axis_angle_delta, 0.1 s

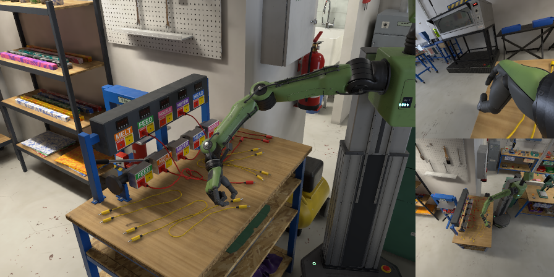R 349 -598 95, 36 65 -67, 89 -45 4, 13, tips 17 27 106, 17 67 108, 7 43 74, -10 40 66. Base. Camera 1292 -532 855, -87 -13 -47, -13 99 -3

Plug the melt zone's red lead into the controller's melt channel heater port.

position: -5.4 1.4 0.7; rotation: 0.09 -0.03 1.00 11.3; gripper: 1.3; thumb: 0.0 0.0 0.0; middle: 0.0 0.1 -0.1; ring: 0.0 0.0 0.0
base: 0.0 0.0 0.0
